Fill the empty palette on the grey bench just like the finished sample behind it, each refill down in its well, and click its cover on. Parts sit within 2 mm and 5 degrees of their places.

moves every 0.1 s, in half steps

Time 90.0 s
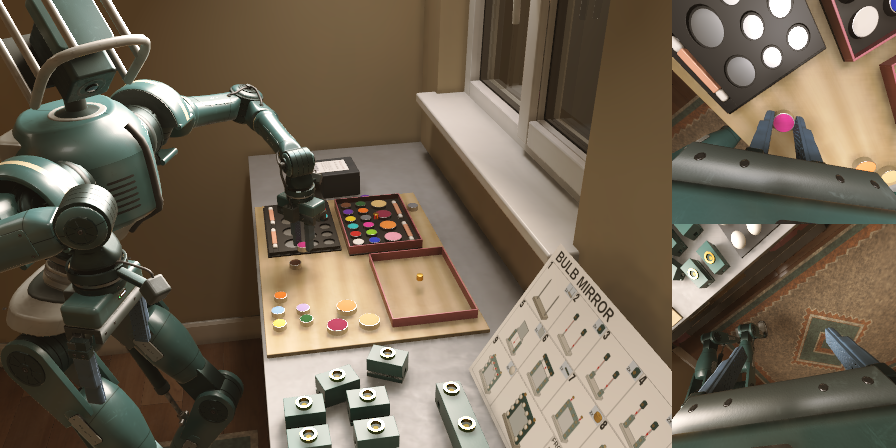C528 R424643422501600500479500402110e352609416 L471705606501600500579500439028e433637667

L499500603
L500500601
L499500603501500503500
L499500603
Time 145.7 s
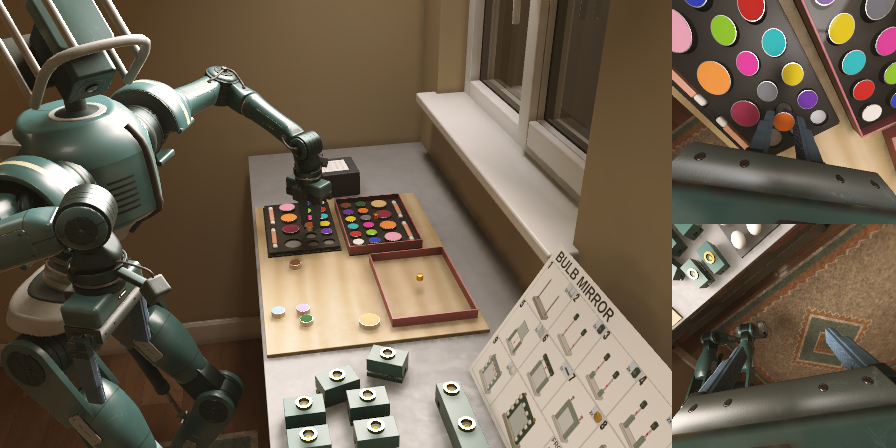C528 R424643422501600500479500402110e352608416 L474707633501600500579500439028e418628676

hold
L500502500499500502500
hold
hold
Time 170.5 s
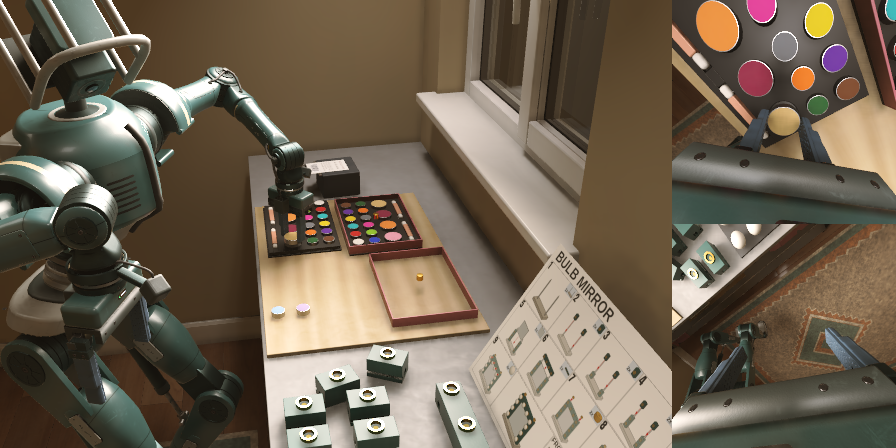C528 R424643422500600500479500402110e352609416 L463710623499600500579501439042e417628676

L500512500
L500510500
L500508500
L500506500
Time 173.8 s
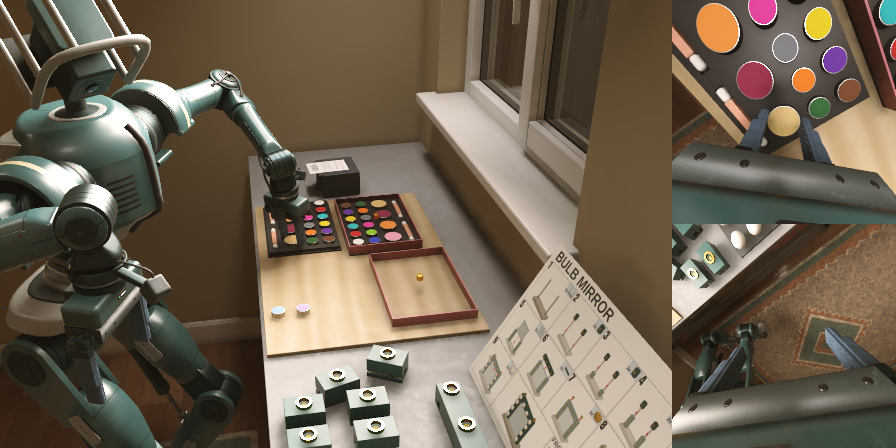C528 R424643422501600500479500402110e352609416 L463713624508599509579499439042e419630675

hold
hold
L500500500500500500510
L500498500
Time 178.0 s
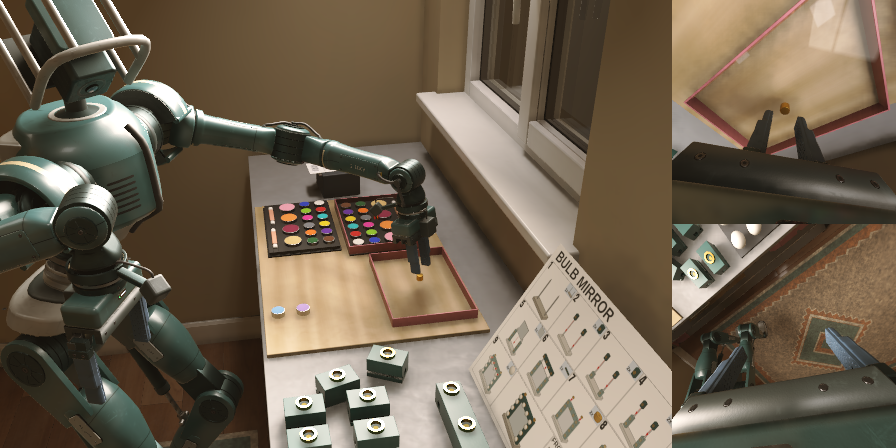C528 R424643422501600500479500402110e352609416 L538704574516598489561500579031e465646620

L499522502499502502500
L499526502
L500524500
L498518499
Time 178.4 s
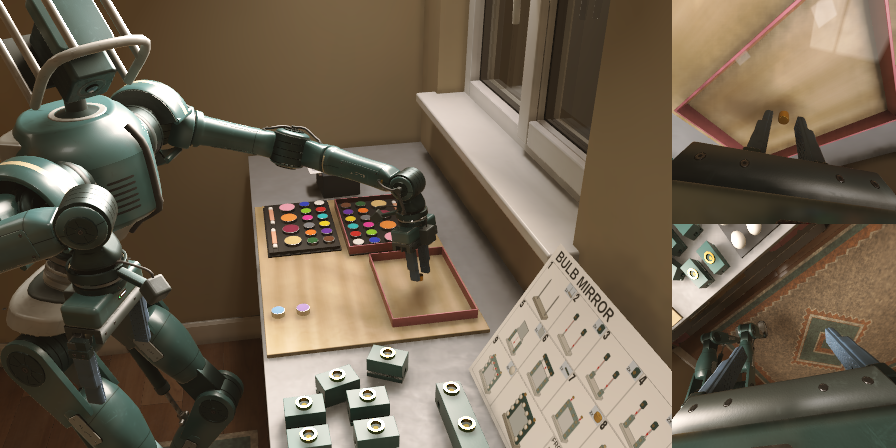C528 R424643422501600500479500402110e352609416 L538710574515598488562500579031e465648619

L500510500
L500504500
hold
L500500500500500500477
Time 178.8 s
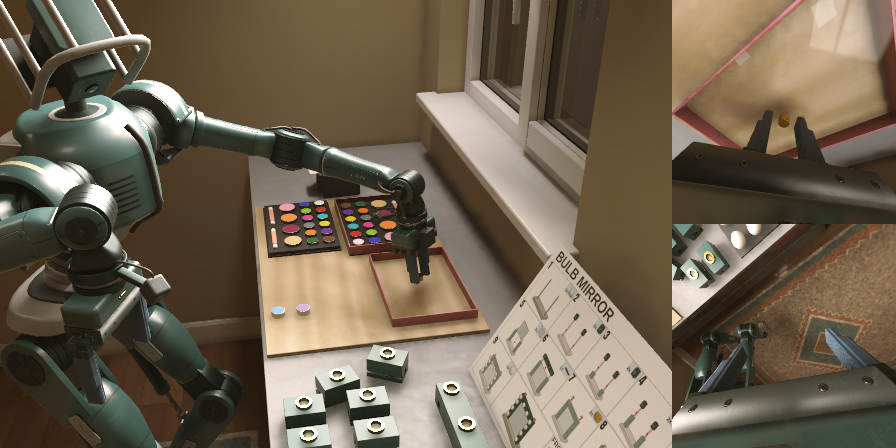C528 R424643422501600500479500402110e352609416 L538710574515598488562500579031e465649618

hold
hold
hold
hold
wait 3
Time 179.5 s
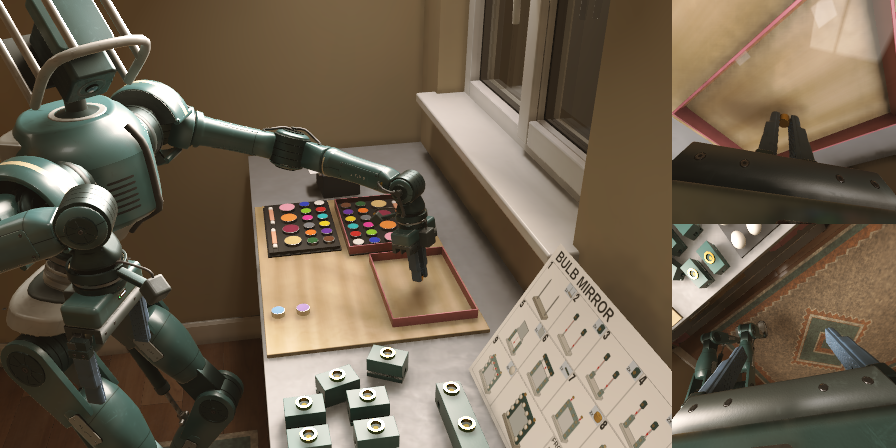C528 R424643422501600500479500402110e352609416 L538710574515598488562500579014e465649618

L500482500
L500466500
L500458500
L498458503
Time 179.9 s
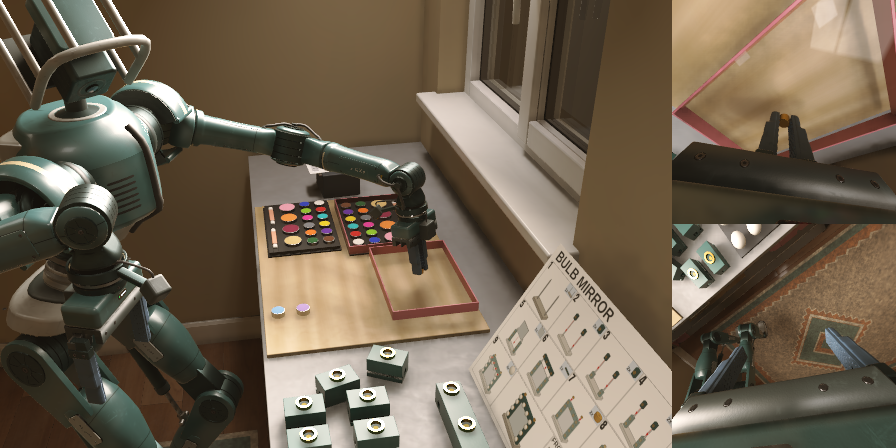C528 R424643422501600500479500402110e352609416 L538705574515598488562500579014e465646620

L482462519
L464468536
L444480556
L432488570500500500500
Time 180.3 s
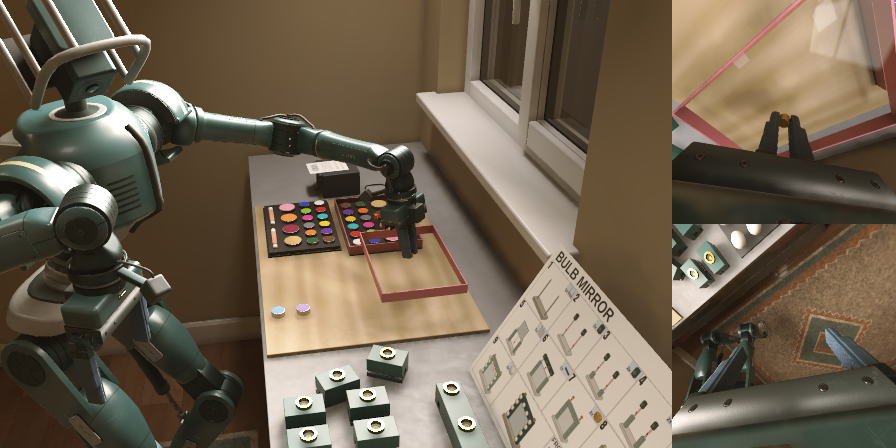C528 R424643422500600500479500402110e352609416 L532698580515598488562500579014e461645633

L425496577
L423498576
L424500575
L424500575
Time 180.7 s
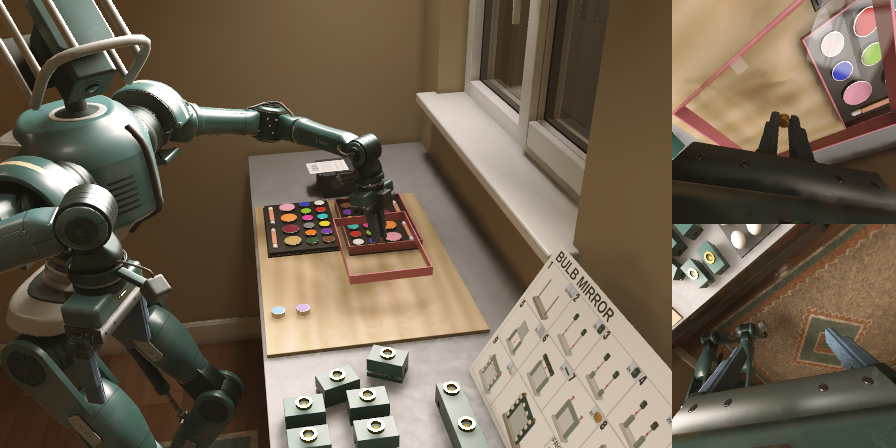C528 R424643422500600500479500402110e352609416 L516698596516598488562500579014e448643654

L426500576
L425500577
L425498577
L424498575
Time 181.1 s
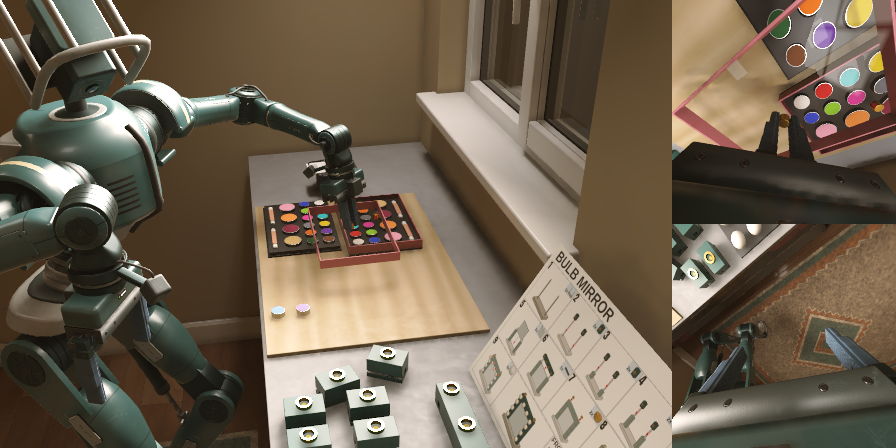C528 R424643422500600500479500402110e352609416 L498698616515598488562500579014e431636669

L425498573
L426500576
L426500576
L428500572
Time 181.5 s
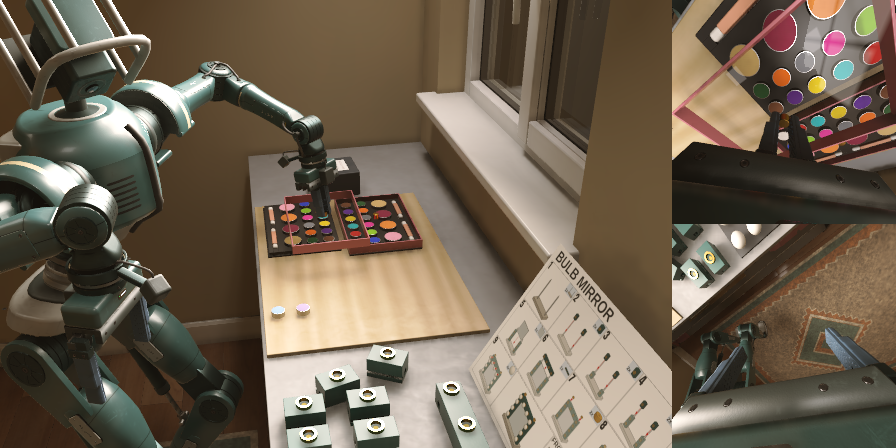C528 R424643422501600500479500402110e352609416 L481698632516598488562500579014e412622678

L431504567
L441508560
L455514547
L467520531
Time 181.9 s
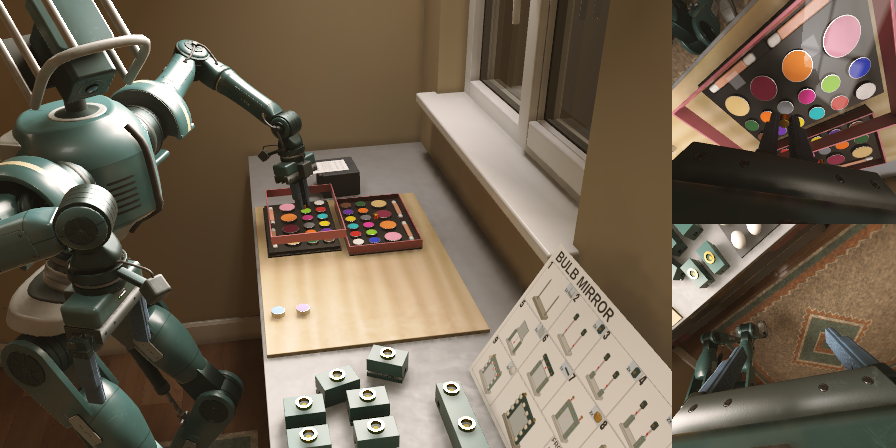C528 R424643422501600500479500402110e352609416 L469700645516598488562500579014e399610679

L483520515
L494518506
L499514502
L502508501
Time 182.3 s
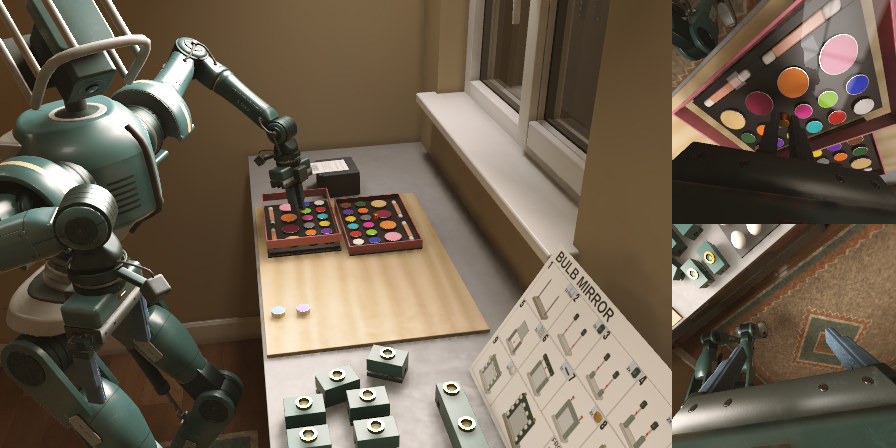C528 R424643422500600500479500402110e352609416 L466704648515598489562500579014e399610679

hold
hold
hold
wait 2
L502504497502500504500
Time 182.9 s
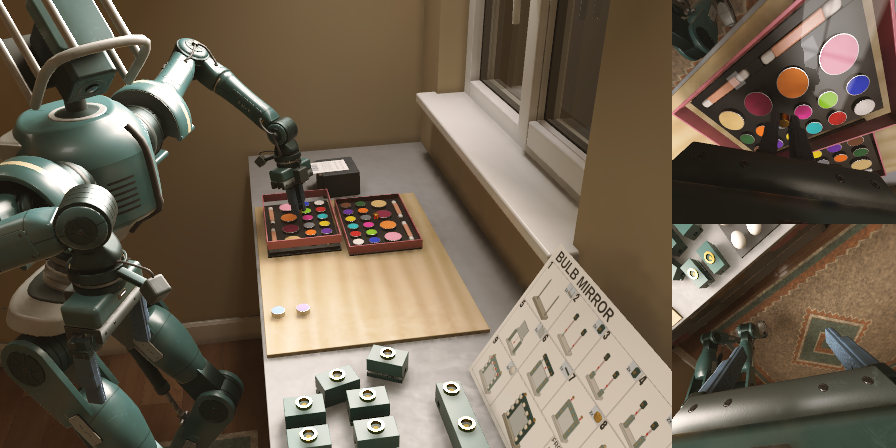C528 R424643422501600500479500402110e352609416 L466705648515598489562500579014e399610679

L504508493503500507500
L503510495
L501508498502500501500
L496504502
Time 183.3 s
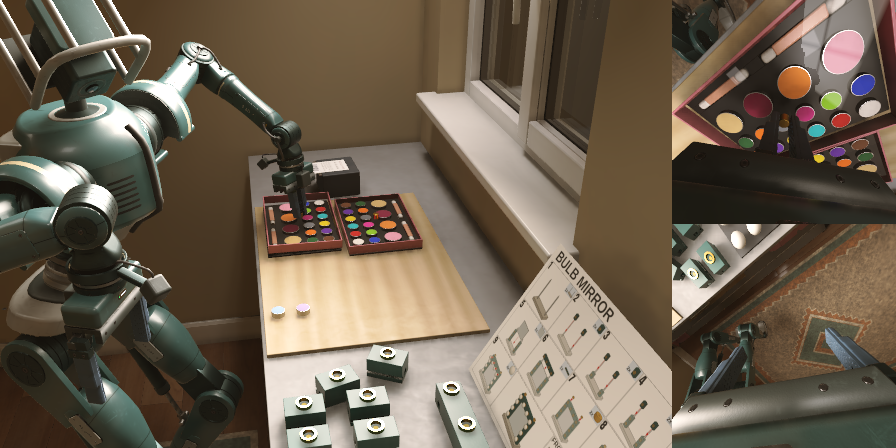C528 R424643422501600500479500402110e352609416 L467707647512599490562500579014e402613679

L493500503
L495500504
L497502501498500499500
L497504501498500499500
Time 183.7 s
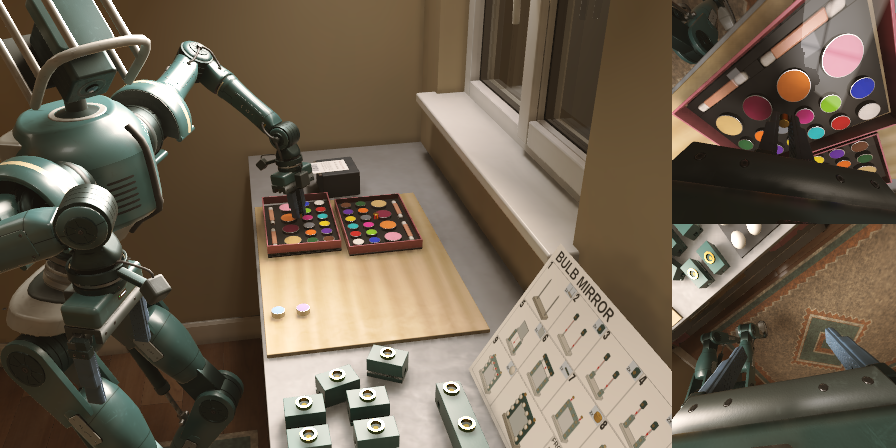C528 R424643422500600500479500402110e352609416 L466707647513599490562500579014e402612679

L497506501498500496500
L498508499
L501508498
hold
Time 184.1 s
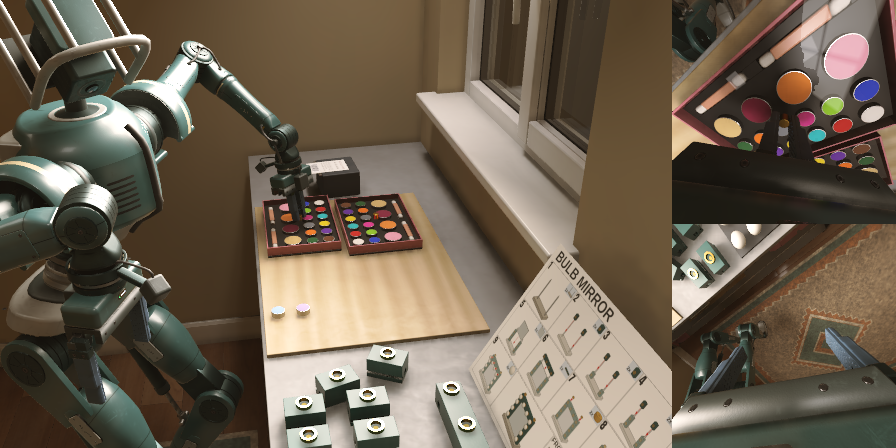C528 R424643422501600500479500402110e352609416 L466709647515598489562500579014e402612679

hold
L500508500
L500512500
L500520500
L500526500
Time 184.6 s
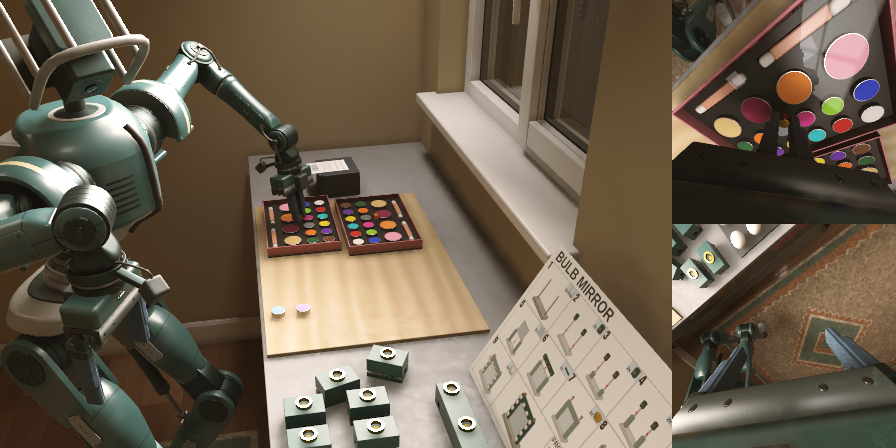C528 R424643422501600500479501402110e352609416 L466709647515598489562499579014e402612679

L500532500
L499538502
L498538499
L499538502
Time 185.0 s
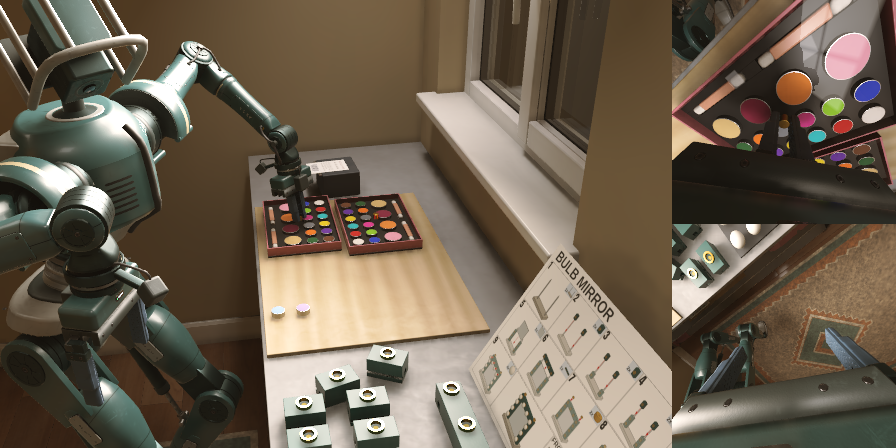C528 R424643422501600501479501402110e352609416 L466710647516598489561499579014e402613679

hold
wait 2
L500526500
L498514499
L498504499
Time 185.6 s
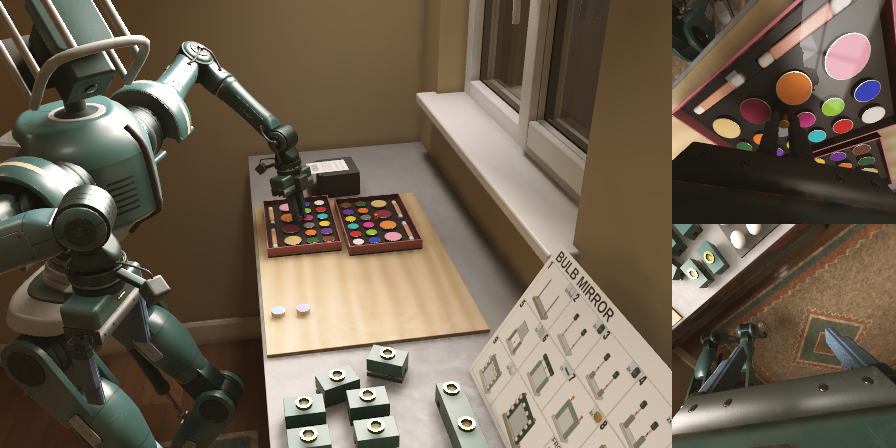C528 R424643422501600500479500402110e352609416 L466710647516598489561499579014e402612679

L500496500
hold
hold
hold
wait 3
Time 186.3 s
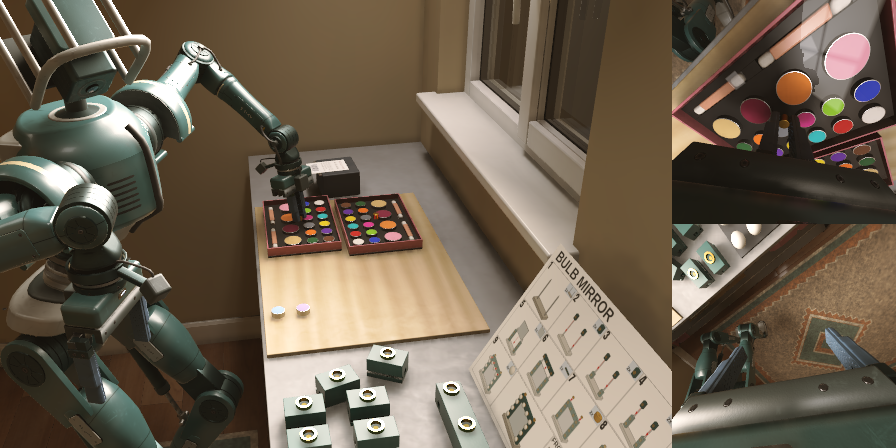C528 R424643422500600500479500402110e352609416 L466710647515598489561500579014e402612679

L500500500500500500518
hold
hold
hold
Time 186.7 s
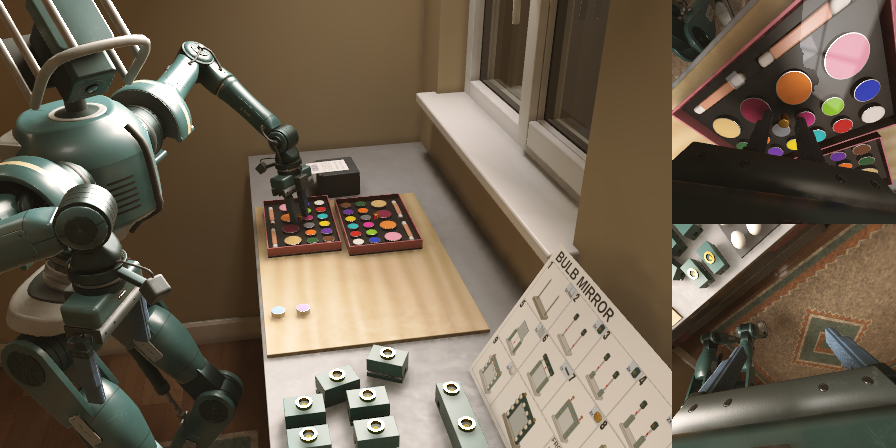C528 R424643422501600500479500402110e352609416 L467709647515598489561499579032e402612679

L497498501
L498482499
L500462500500500500540e477492502
L498450499500500500540e477488499
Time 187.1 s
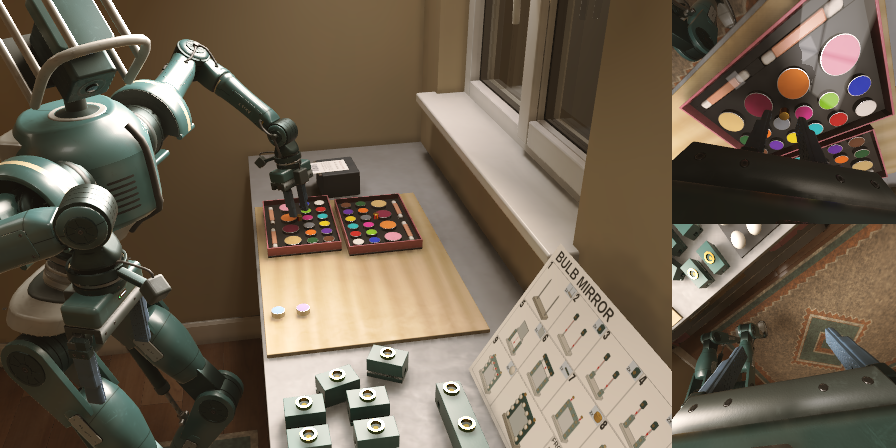C528 R424643422500600500479500402110e352609416 L466704647515598489561499579039e400611679

L495444497500500500540e475480498
L488432492499500502536
L482422488500500500500
L467428478
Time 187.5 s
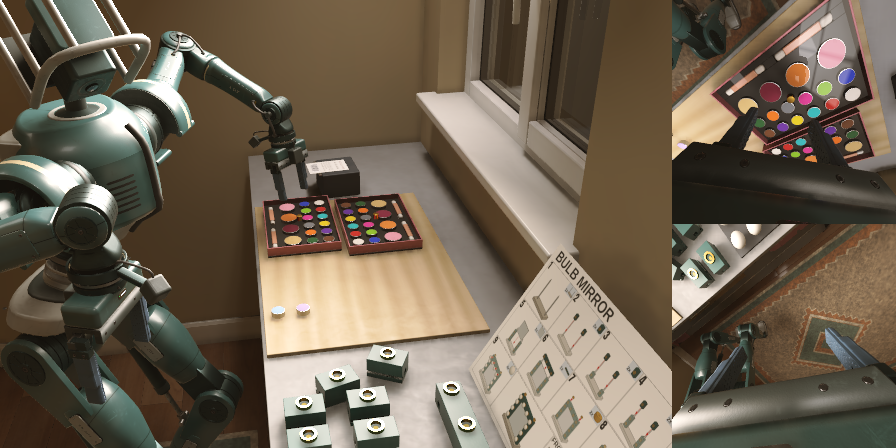C528 R424643422500600500479500402110e352609416 L464690646515598489561499579071e392605678

L452440471
L445466464
L445490464
L452500468
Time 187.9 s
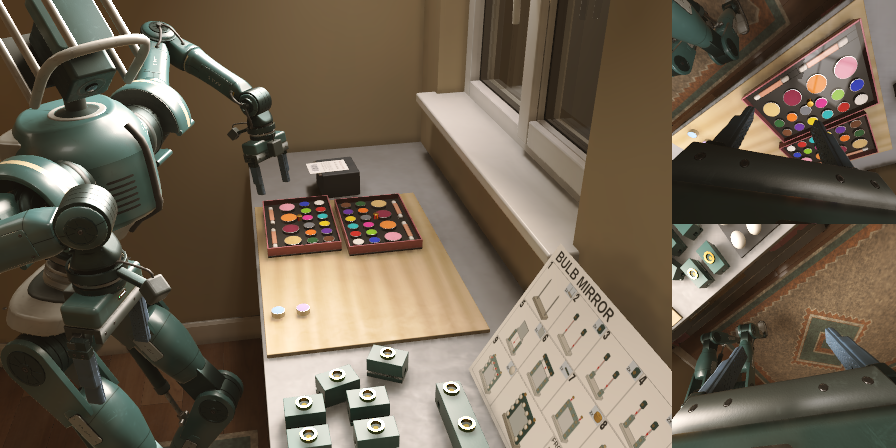C528 R424643422500600500479500402110e352609416 L451682638515598489561499579080e382598675

L462500477
L479500488
hold
hold
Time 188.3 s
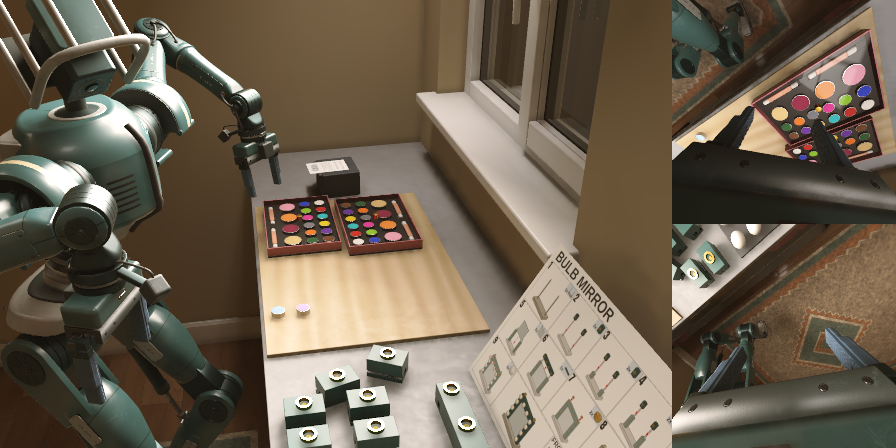C528 R424643422500600500479500402110e352609416 L447682635515598489561499579080e379596674

hold
hold
hold
hold
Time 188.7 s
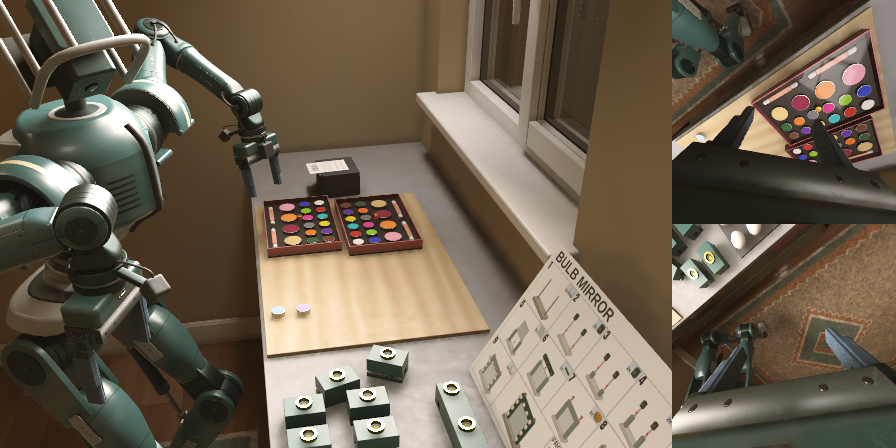C528 R424643422501600500479500402110e352609416 L447682635515598489561499579080e379596674

hold
hold
hold
hold
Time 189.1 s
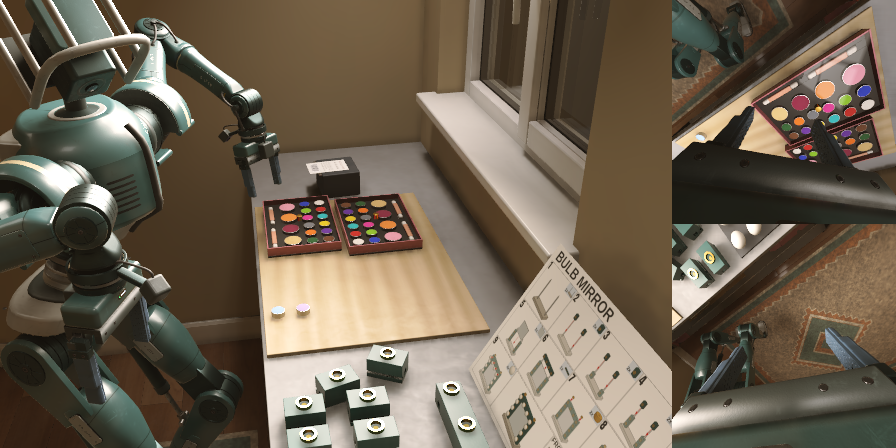C528 R424643422501600500479500402110e352609416 L447682635515598489561499579080e379596674

done
